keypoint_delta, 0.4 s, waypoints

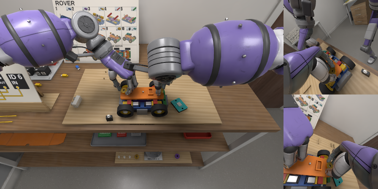R 67 353 322, 0 100 0, 34 0 94, 18, tips 15 28 124, 24 60 126, 6 61 125, -10 41 57. L -63 353 319, 0 100 0, -95 0 32, 17, tips 15 -28 124, 24 -61 125, 6 -59 125, -10 -40 58. Base. Head 0 50. Camera 1256, 0 77 64, 100 0 0

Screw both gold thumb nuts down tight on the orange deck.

R500496499525501494476501507t500497500i500504500m500502500r500499501 L499497499492501477505501527t500504500i500497500m500496500r500501501 B500500500
